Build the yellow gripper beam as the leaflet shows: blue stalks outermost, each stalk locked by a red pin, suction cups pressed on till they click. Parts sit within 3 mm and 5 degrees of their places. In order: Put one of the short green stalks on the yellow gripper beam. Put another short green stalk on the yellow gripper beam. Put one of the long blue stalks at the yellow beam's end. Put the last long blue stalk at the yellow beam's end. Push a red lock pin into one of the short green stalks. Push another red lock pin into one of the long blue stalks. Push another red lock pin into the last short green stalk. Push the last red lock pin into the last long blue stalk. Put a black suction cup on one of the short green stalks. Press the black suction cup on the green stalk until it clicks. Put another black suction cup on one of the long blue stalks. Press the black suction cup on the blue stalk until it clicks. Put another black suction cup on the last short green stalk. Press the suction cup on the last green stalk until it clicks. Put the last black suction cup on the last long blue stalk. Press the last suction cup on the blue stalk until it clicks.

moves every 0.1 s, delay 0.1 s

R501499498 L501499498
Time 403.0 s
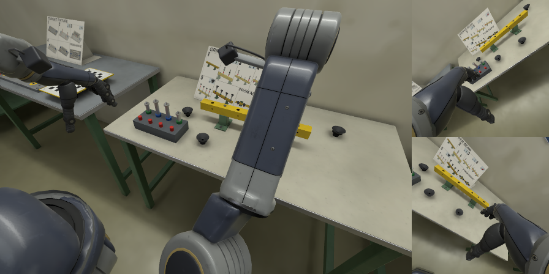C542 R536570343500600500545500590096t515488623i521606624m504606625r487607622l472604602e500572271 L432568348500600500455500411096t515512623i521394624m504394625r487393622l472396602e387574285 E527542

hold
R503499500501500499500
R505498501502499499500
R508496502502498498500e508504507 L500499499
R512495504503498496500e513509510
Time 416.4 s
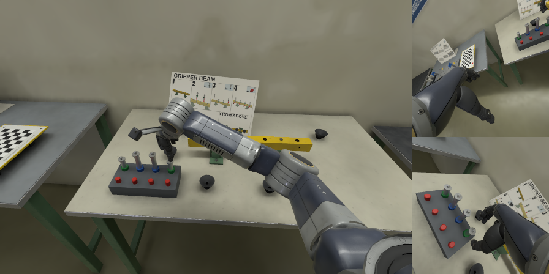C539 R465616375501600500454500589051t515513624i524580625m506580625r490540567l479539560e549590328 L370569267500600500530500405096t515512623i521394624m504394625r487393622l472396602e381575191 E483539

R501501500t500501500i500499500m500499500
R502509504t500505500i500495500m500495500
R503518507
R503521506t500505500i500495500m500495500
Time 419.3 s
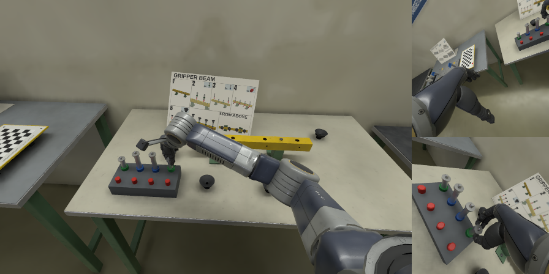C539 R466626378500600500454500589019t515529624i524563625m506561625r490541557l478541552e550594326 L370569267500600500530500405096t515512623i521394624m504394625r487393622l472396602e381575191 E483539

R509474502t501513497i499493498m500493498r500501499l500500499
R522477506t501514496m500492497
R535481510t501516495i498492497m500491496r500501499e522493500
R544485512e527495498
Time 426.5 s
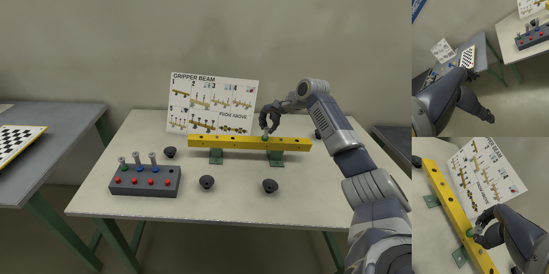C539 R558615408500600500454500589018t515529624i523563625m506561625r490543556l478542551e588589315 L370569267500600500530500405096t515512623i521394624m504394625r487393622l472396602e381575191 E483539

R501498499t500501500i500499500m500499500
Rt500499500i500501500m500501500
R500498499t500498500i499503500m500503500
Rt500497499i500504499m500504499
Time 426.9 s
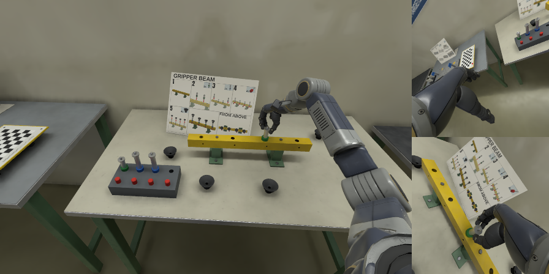C539 R558615408500600500454500589021t515527625i524564625m506562626r490543556l478542551e588589315 L370569267500600500530500405096t515512623i521394624m504394625r487393622l472396602e381575191 E483539

Rt500493500i500507500m500510500r500499502l500499501
R500498499t500486500i500514500m500516500r500499504l500499504
R501496499t500490500r500498507l500499503
R501492499t500494500l501499505
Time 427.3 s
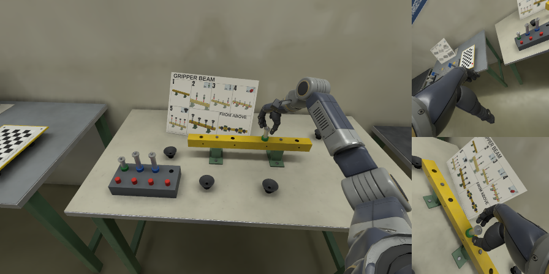C539 R558614408500600500454500589044t515517624i524576625m506576626r490542559l478541553e588589315 L370569267500600500530500405096t515512623i521394624m504394625r487393622l472396602e381575191 E483539

R500486499r500500502l501500503
R493482498r500500502l500501503
R479483495500499500500r500500502l500500502e498492505
R465488492500498500500m501500500e495495506
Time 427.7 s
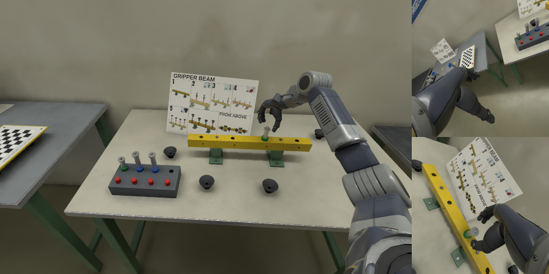C539 R556608408499600500454500589052t515513624i523580625m506580626r490541563l478541557e588586317 L370569267500600500530500405096t515512623i521394624m504394625r487393622l472396602e381575191 E483539

R456494490500498500500r500500502
R451499489500498500500l501499501
R450501489500497500500
R450501489500497500500
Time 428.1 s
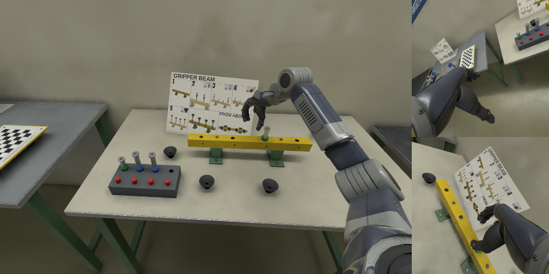C539 R536606404500600500451500587052t515513624i523580625m507580626r490540566l479539559e582587320 L370569267500600500530500405096t515512623i521394624m504394625r487393622l472396602e381575191 E483539

R450501489500497500500e482500510
R450500489500497500500e481497511
R450500489500497500500e478496512
R450501489500497500500e476497511
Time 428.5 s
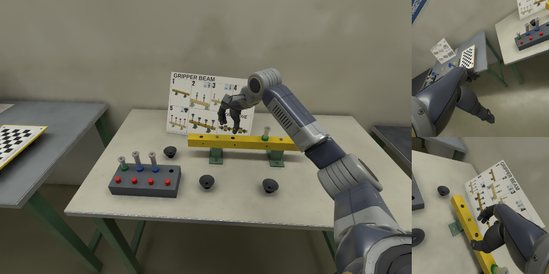C539 R514606399500600500447500585052t515513624i523580625m507580626r490540566l479539559e574586324 L370569267500600500530500405096t515512623i521394624m504394625r487393622l472396602e381575191 E483539

R450501489500497500500e473497511
R450500489500497501500e472497510
R451500490500498501500e472495509
R451500490500498500500
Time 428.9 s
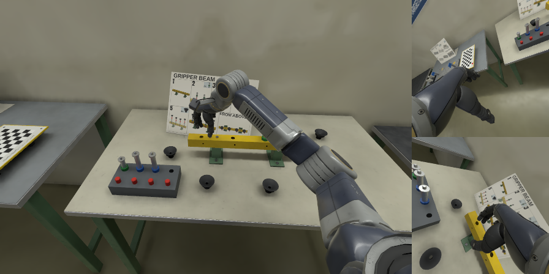C539 R491607394500600500443500582052t515513624i523580625m507580626r490540566l479539559e562584329 L370569267500600500530500405096t515512623i521394624m504394625r487393622l472396602e381575191 E483539

R451501489500497500500
R451501489501497500500
R451500489501497500500
R450500489500497501500e463491502
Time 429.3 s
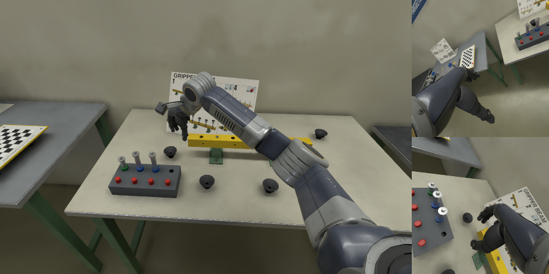C539 R469608390501600500440501580052t515513624i523580625m507580626r490540566l479539559e546582331 L370569267500600500530500405096t515512623i521394624m504394625r487393622l472396602e381575191 E483539

R451500489500497501500e461488501
R451500489e460488498
R451500489501498500500
R452501490501497500500
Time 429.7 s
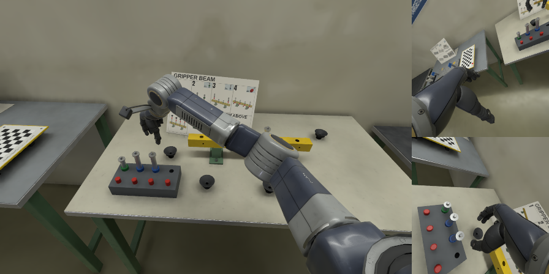C539 R446608385500600499437501578052t515513624i523580625m507580626r490540566l479539559e528576330 L370569267500600500530500405096t515512623i521394624m504394625r487393622l472396602e381575191 E483539

R454503490500497500500
R459508490500497501500
R465515492501498501500
R475520495
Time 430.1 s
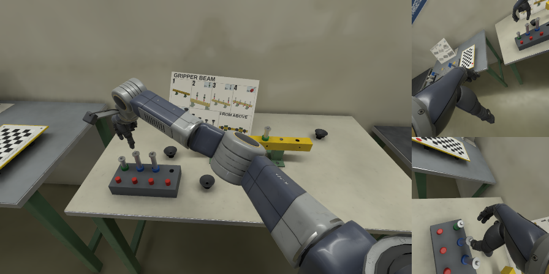C539 R427611381501600499433501574052t515513624i523580625m507580626r490540566l479539559e510573323 L370569267500600500530500405096t515512623i521394624m504394625r487393622l472396602e382575191 E483539

R487523496
R497520498
hold
R502501499
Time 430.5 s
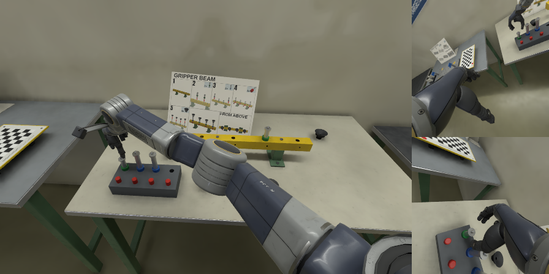C539 R421620380501600500433501574052t515513624i523580625m507580626r490540566l479539559e506575320 L370569267500600500530500405096t515512623i521394624m504394625r487393622l472396602e382575191 E483539

hold
R502499499500499500500
hold
hold
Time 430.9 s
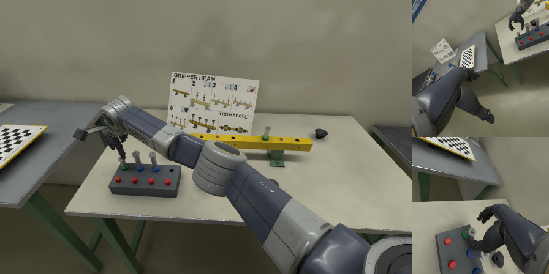C539 R421620380501600500433500574052t515513624i523580625m507580626r490540566l479539559e506575320 L370568267500600500530500405096t515512623i521394624m504394625r487393622l472396602e382575191 E483539

R501506500t500505500i500495500m500494500
R501513500
R501515499t500505500i500495500m500494500
R501514499t500504500i500496500m500494500
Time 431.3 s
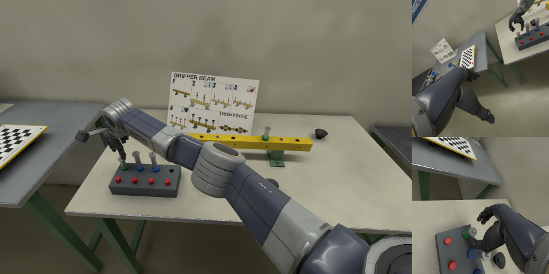C539 R421624380500600500433501574043t515517624i523575625m507575626r490540566l479539559e505576319 L370568267500600500530500405096t515512623i521394624m504394625r487393622l472396602e382575191 E483539

R501512499t500504500i500496500m500494500
R502511499t500504500i500496501m500494500
R502506499t500505500i500496501m500494500
R502501499t500505500i500495500m500494500
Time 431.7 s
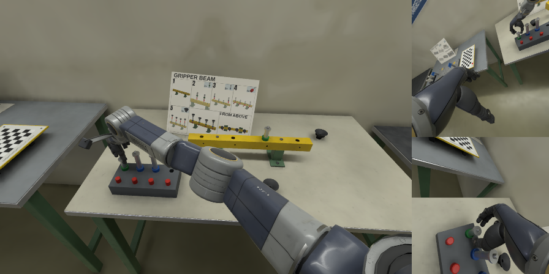C539 R421629380501600500432501574032t515522625i523571626m507567626r490540566l479539559e505578319 L370569267500600500530500405096t515512623i521394624m504394625r487393622l472396602e382575191 E483539

Rt500505500i500493500m500494500
Rt500505500i500493500m500494500
Rt500501500i500493500m500498500
Ri500493500m500499499
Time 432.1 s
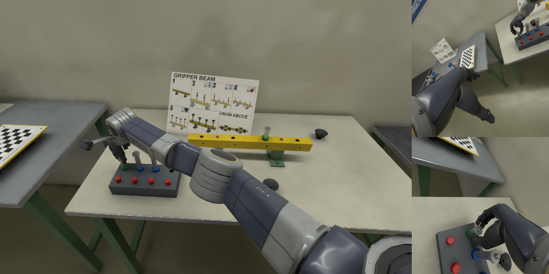C539 R421629380500600500433500574021t515526625i523563626m507562627r490540566l479539559e505578319 L370568267500600500530500405096t515512623i521394624m504394625r487393622l472396602e382575191 E483539

Rt500506499i500497499m499496498
Rt501514497i499496498m499493497r500500498l500500498
Rt502517496i499495497m500492497r500500497
Rt501515496i499494498l501500497
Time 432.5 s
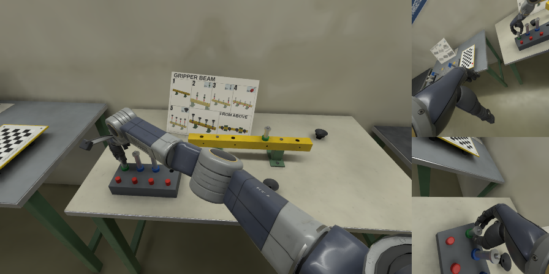C539 R421629380500600500433501574019t515527625i524561626m506561626r490540565l479539558e505578319 L370569267500600500530500405096t515512623i521394624m504394625r487393622l472396602e382575191 E483539

Ri499493498r500500497
Rr500500497l501501498
Ri499492497l500500498
R503498498t501515496m499492497r500500497l500500498
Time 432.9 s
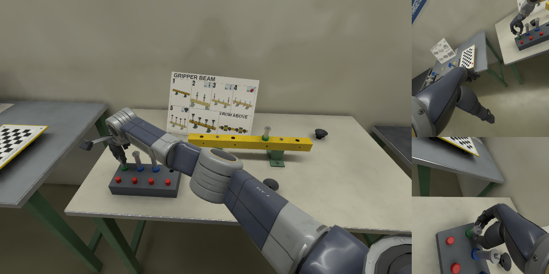C539 R421629380500600500433500574019t515527625i524561626m507561626r491540561l479540555e505578319 L370568267500600500530500405096t515512623i521394624m504394625r487393622l472396602e382575191 E483539

Rl500500498
R502499499t501516496r500501497l500501498
Ri498492498l500501498
Rt501517495r499501498
